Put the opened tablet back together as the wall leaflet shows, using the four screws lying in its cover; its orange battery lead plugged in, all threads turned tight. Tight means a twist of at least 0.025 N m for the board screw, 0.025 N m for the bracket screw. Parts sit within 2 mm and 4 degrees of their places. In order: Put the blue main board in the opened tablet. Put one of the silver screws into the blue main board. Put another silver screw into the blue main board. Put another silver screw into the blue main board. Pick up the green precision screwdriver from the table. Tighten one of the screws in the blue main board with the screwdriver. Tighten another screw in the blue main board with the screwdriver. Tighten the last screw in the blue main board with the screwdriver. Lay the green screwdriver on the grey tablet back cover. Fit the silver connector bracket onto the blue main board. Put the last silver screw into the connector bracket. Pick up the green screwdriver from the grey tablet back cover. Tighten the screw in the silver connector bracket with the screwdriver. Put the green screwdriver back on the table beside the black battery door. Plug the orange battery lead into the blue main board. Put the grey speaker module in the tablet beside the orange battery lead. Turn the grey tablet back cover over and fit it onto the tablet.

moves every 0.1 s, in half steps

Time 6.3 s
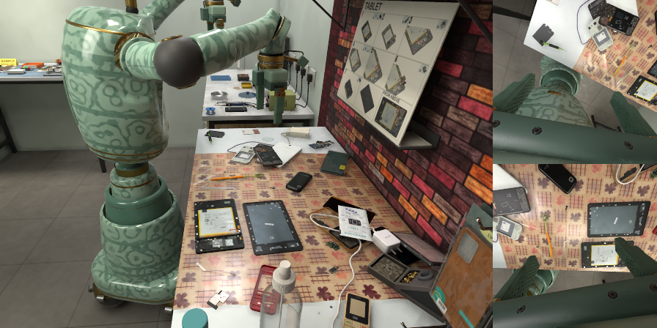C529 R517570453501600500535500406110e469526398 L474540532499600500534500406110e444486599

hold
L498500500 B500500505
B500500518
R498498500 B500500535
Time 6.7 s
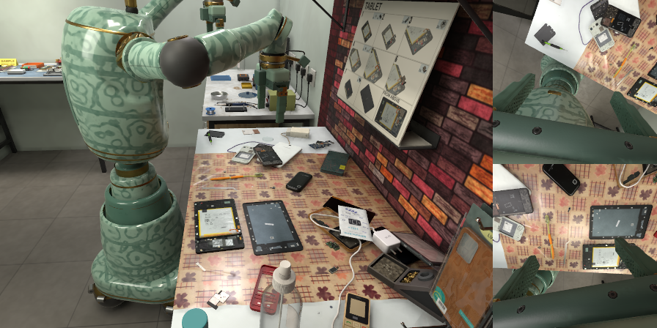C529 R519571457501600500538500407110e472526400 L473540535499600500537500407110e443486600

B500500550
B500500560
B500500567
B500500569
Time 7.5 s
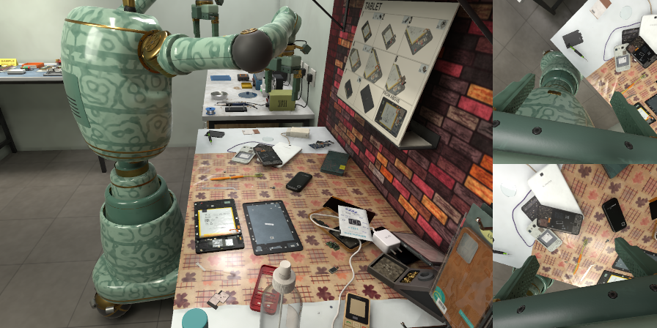C529 R530570502501600500565500424110e504526433 L463540561499600499565500424110e412486612

hold
hold
hold
hold
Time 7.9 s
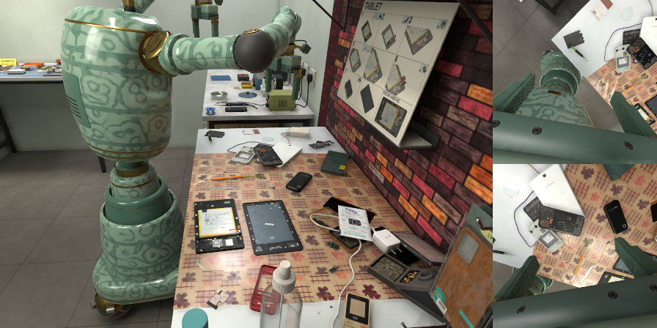C529 R531570502501600500566500425110e506526434 L462540561499600499565500424110e411486612

hold
R500504500e502508502 L500504500
R500518500e507534503 L500518500e505518505
R500536500e509560505 L502534502e510534509
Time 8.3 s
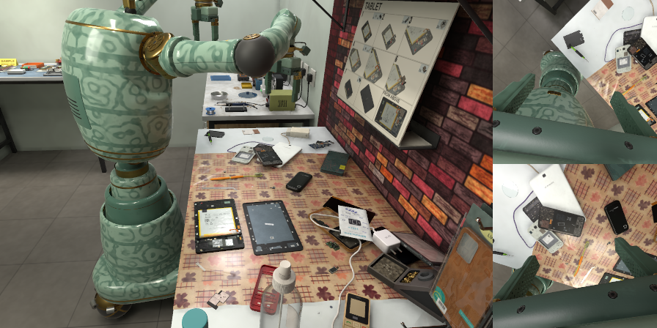C529 R530573502501600500566500425110e506529435 L462542561499600499565500424110e411488613

R502548500498500502500e511570504 L503546504e512546512
R502552500e509572505 L500552502498500500500e514552514
R500546500e506568501 L498548498e514550514
R498534498500500498500e504560501 L497536496500500500500e512542510
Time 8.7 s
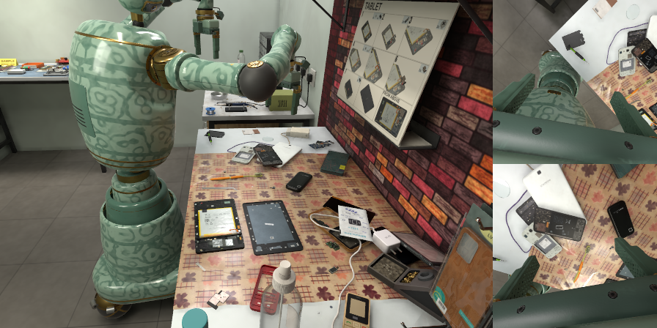C529 R531584502500600500566500425110e508544435 L463553561499600499565500424110e414498616

R496518499502500498500e504544499 L495520497502500500500e509528503
R498502498 L496504499
R498496498
L498498498
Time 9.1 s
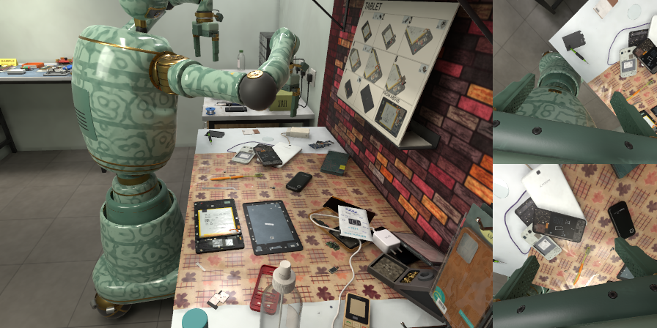C529 R530585502500600501566500425110e508549435 L462554561499600500565500424110e415501616

hold
hold
R533526531500508500460
R567554562498514498460
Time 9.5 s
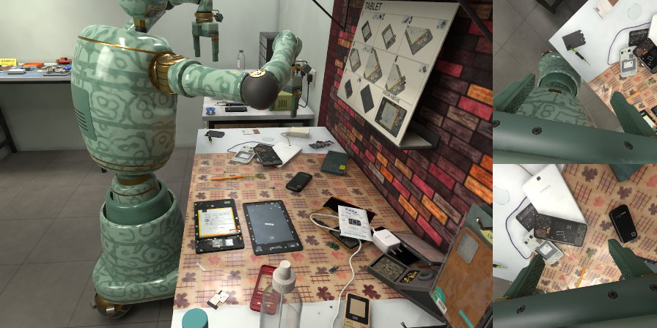C529 R535588506500600501563500422077e510549437 L462554561499600500565500424110e415502616

R584568578498516500460
R584568580500516500500
R584566580502518498500e543534592
R582566578499518496500
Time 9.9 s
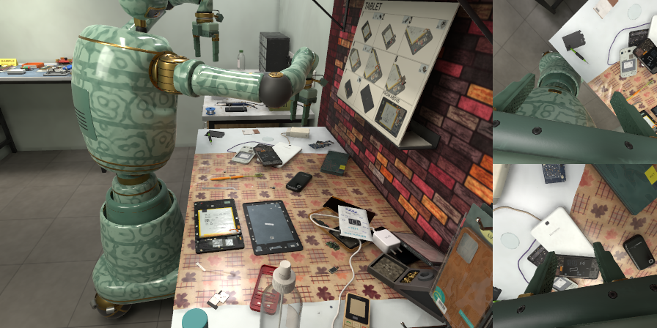C529 R553602523499600500553500415052e521554455 L462554561499600500565500424110e415501616

R582568578500518498500
R583568576502516498500
R579570564501512496500
R571570547501508496500
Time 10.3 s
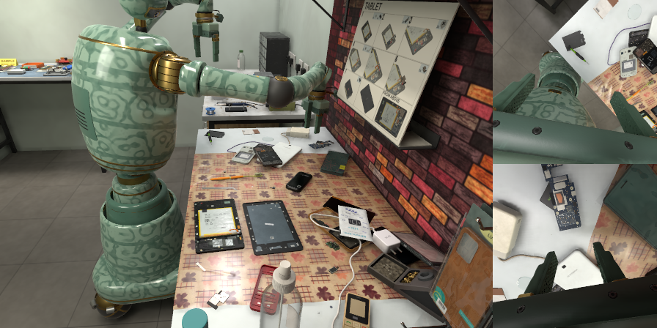C529 R569617537499600499544500410052e525562477 L462554561499600500565500424110e415501616

R555562529
R541546516
R521524505
hold
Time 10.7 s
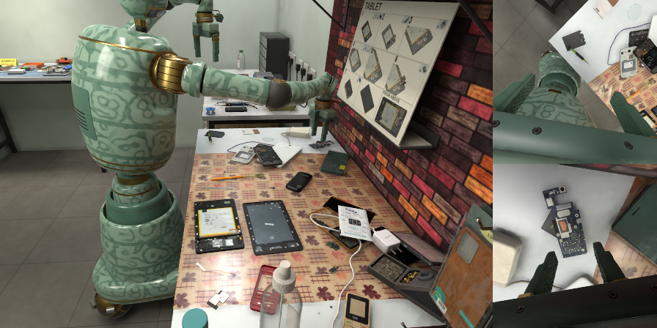C529 R576626540499600500543500410052e525566489 L462554561499600499565500424110e415501616

R500498500500500498500
hold
R500504500
R498532502500502498500
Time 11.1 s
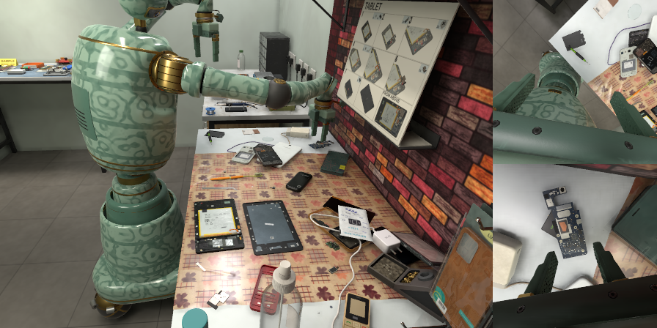C529 R576626540500600500543500410052e525566489 L462554561499600499565500424110e415501616

R497560507
R497552507500502500500
R498524502
hold
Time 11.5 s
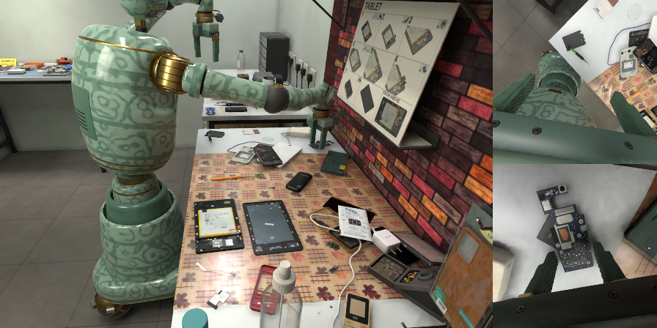C529 R576635541500600499542499409052e524571491 L462554561499600499565500424110e415501616

hold
hold
hold
R498498500500500500497
R498498500500500500496
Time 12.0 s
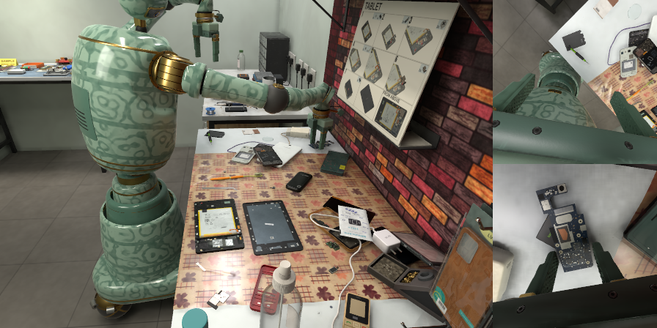C529 R576635541500600500542500409049e524571491 L462554561499600499565500424110e415501616

R500498500500500500497
hold
R500498500500500500497
hold
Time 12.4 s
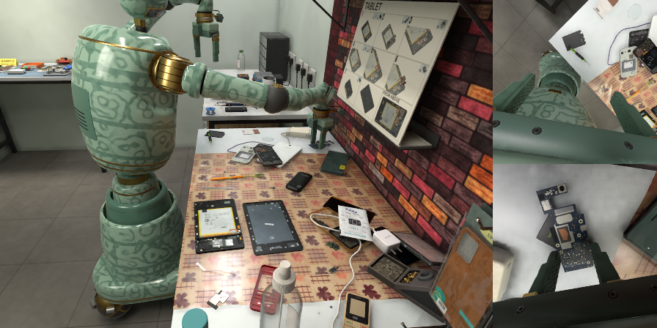C529 R576635541500600500542500409045e524571492 L462554561499600499565500424110e415501616

R498498500500500500497
hold
hold
R500500498500500500508
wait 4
R498488500500500500507 L499530518500518500497
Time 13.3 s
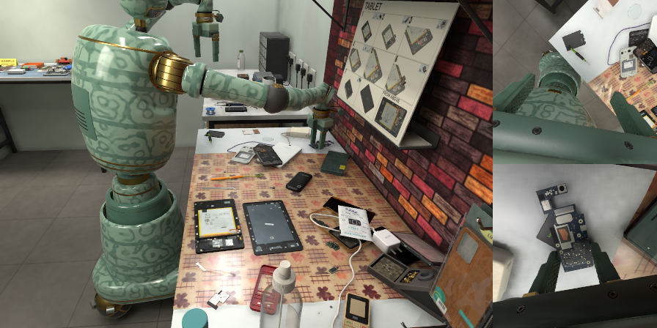C529 R576635541500600499542500409045e524571492 L462555561499600500565500424109e415501616

R496470499 L498560539500538500500
R487440496 L496576551500546500497
R470418493500498500500 L496574549502546498500
R432426505500490500500 L495572545502546498497
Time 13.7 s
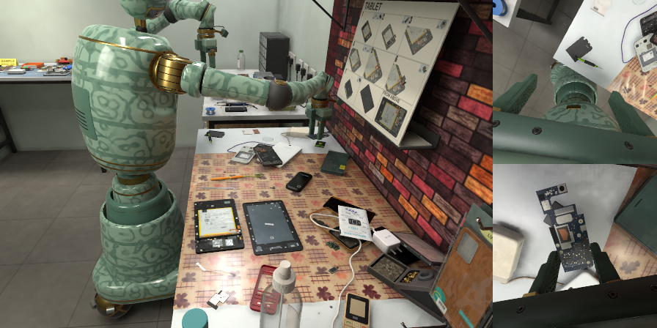C529 R572622540501600500543499410045e525566486 L462570571500600500536500407101e417515627

R397452525500482502500 L498574547500546500500e502586548
R375482543500478502500 L498574551500544502497e497588545
R370498548498478502500 L498574551502544500500e490584540
R368504546498476502500 L498574549502546500497e484582537
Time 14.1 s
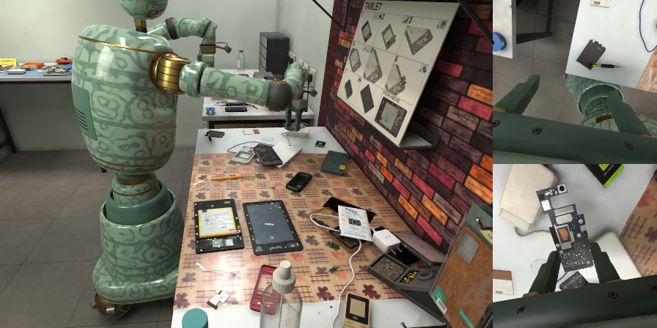C529 R547619549502600499556499417045e525565479 L462586582500600499504500400095e416533637

R368502548501476504500 L496572547502546500500e481586531
R366504548501476504500 L496574547502546500497
R368506548500476502500 L498574547500544500500
R368504548500476502500 L498574549500546500497
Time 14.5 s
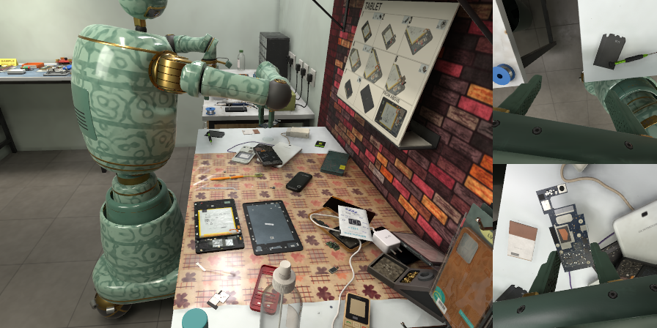C529 R520620559501600500569499428045e525566485 L461602592499600499471499404089e411551643

R368504548500476502500 L496572549502546500500
R368504548500476502500 L496574549502546500497
R378504544500478500500 L497570545500542500500e464578506
R422502529500486500500 L499544529500526500497e478552502
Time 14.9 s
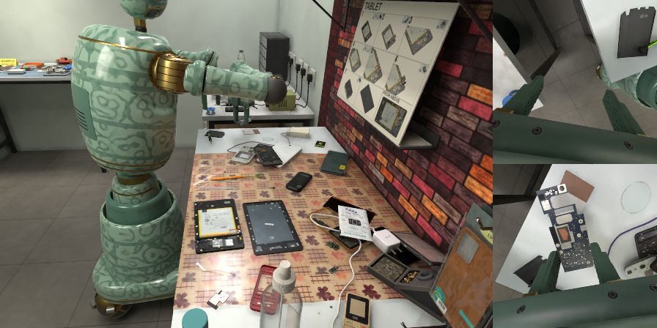C529 R494620568501600500580499440045e524567500 L461617601499600499443499418083e404567645

R469500511 L498514511502510500500
L500498498502502498497
R500498498500500502500
L500498500500500500497
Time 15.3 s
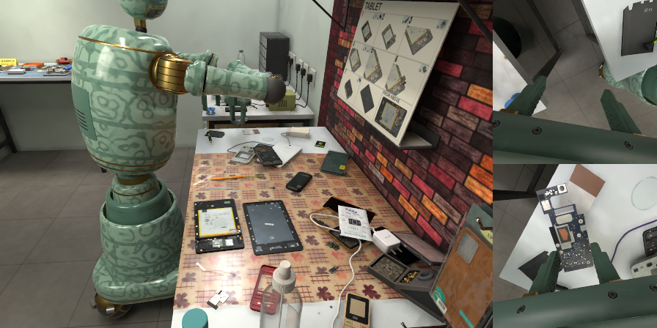C529 R492620569500600500581500441045e523567503 L461617602500600500441500419077e403570645

L500498500
L500498498500500500497
hold
L498498500500500500497
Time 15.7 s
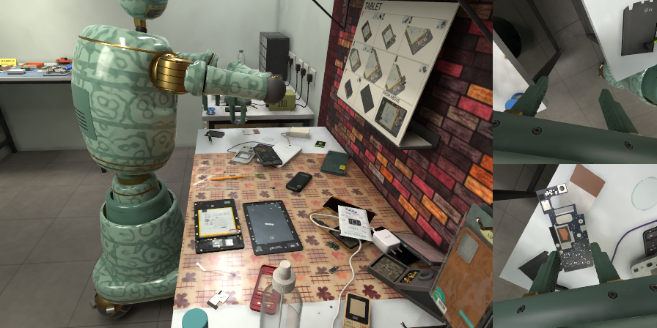C529 R492620569500600500581500441045e523567503 L461617602500600500441500419071e403570645

hold
L500500498500500500497
L500500498
L500500498500500500497
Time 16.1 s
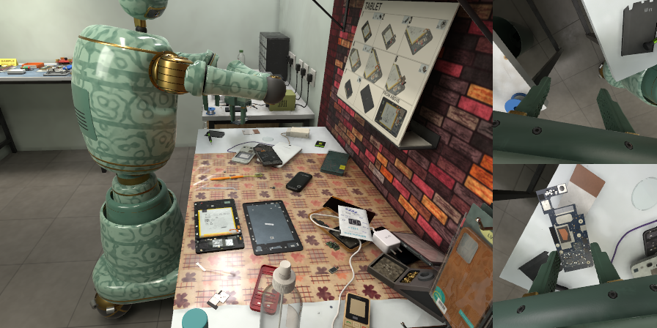C529 R493620569500600500581500441045e523567503 L461617602500600500441500419065e403570645

hold
L500498500500500500497 B499499498
B497495493
L500498498500500500497 B493489485
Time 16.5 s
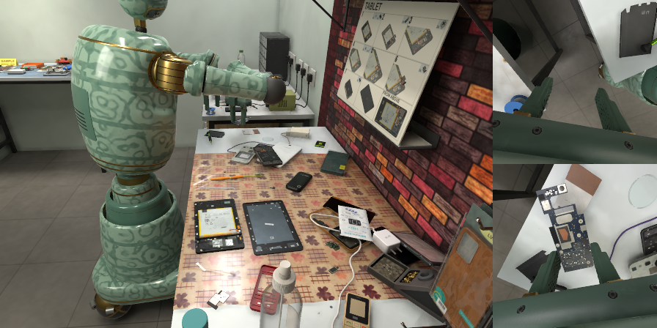C529 R493620566500600499580499440045e523567501 L462617600500600499440499420059e404570644

L499498496 B488482476
L499498496502500500497 B484476469
B481471462
L500498498500500500497 B478468455
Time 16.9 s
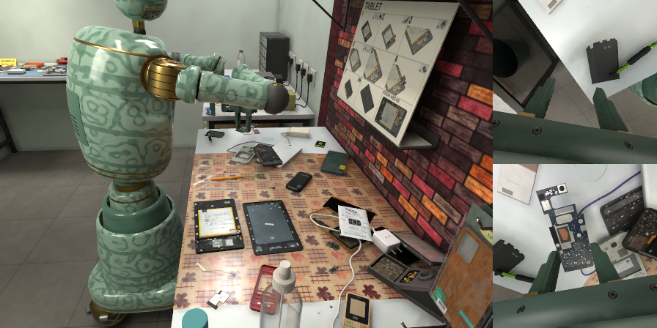C529 R499620543500600500574500432045e523567478 L472617579500600500432500426053e417570631

B475464449
L497498496500500500497 B472460445
B469456440
L500498498502500500497 B467454436
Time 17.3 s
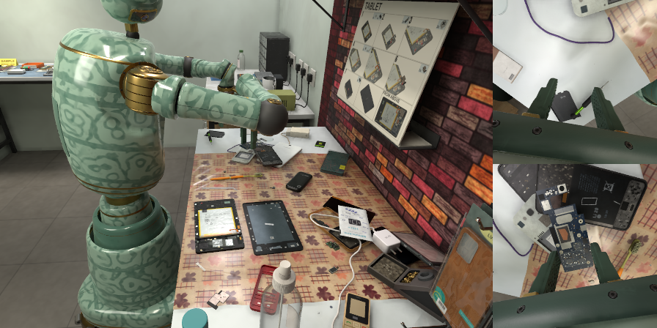C529 R504620503500600500561500421045e517567437 L483617543500600500421500439047e436570605

B467453435
L498498500500500500497 B467453435
B466452433
L497498496500500500497 B467453435
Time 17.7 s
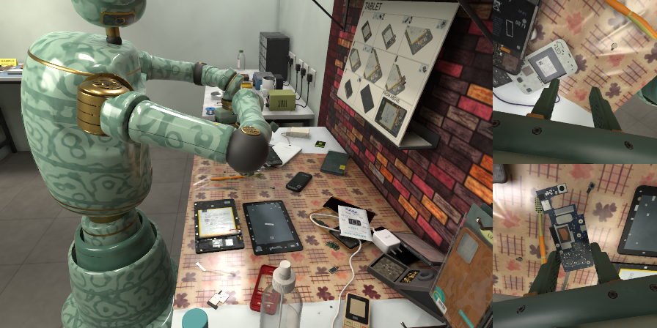C529 R501620456500600500545500411045e501567390 L488617500500600500411500455041e455569570

B467454436
L498498500500500498497 B470458441
B472460445
L498500502500500500497 B474463449
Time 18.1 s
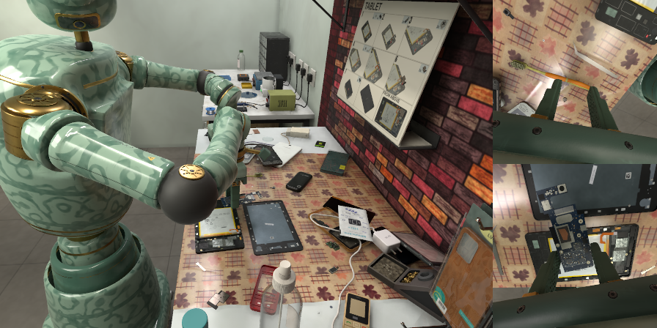C529 R491620417500600500529500404045e479567350 L486617462500600500404500471035e465570535

B477467455
L498498502500500500497 B481472462
B486478470
L501500504498500500497 B490484478
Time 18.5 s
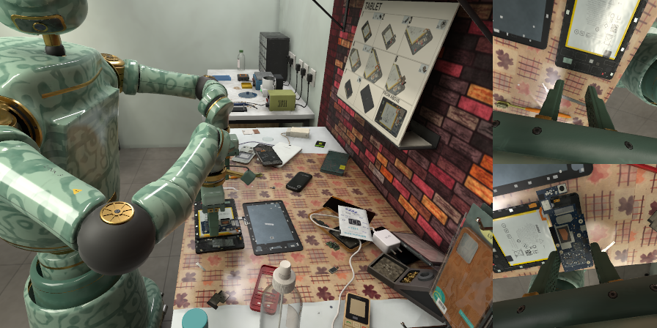C529 R481620393500600500519500402045e460567326 L481617439500600500402500481029e468569512

B493489485
L500500500500500500497
hold
L500500502500500500497
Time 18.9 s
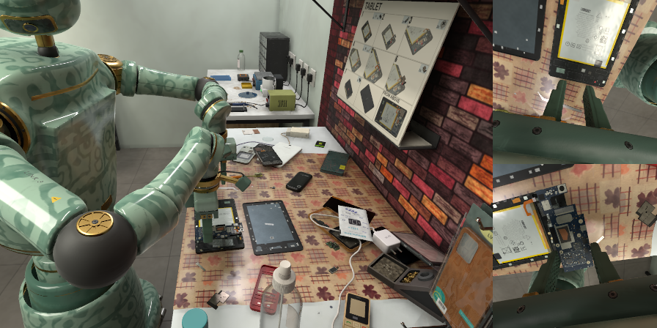C529 R480620389500600500517500401045e456567320 L480617435500600500401500483023e468569506

hold
L498498498500500500497
hold
L500498500500500500497
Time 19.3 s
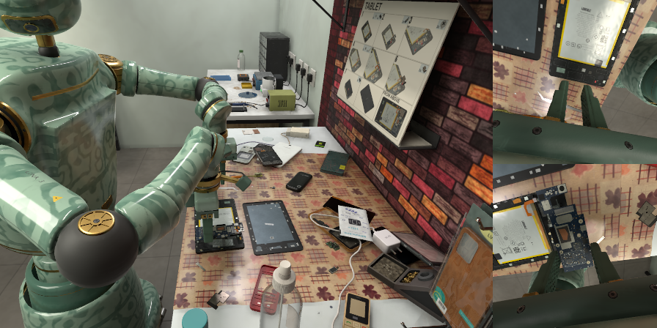C529 R480620389500600500517500401045e456567321 L480617435500600500401500483017e468569506

hold
L498498500500500500497
hold
L498500500500500498497
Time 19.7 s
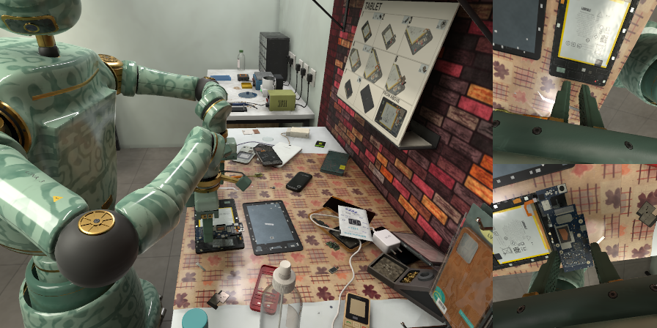C529 R480620389500600500517500401045e456567321 L480617435500600500401500483011e469569506

L500500500500500500500
L498498500500500502497
hold
L500498500500500500497
